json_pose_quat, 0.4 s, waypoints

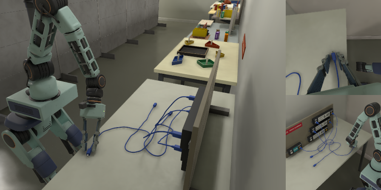R 382 -141 30, 17 -56 -81, -96 -30 0, 28. Base. Camera 845 -712 666, -32 82 -48, 93 38 2
{"arm": {"position": [0.382, -0.141, 0.030], "rotation": [0.185, 0.765, -0.564, 0.250], "gripper": 0.028}, "base": [0.000, 0.000, 0.000]}

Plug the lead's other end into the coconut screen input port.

{"arm": {"gripper": 0.014}}
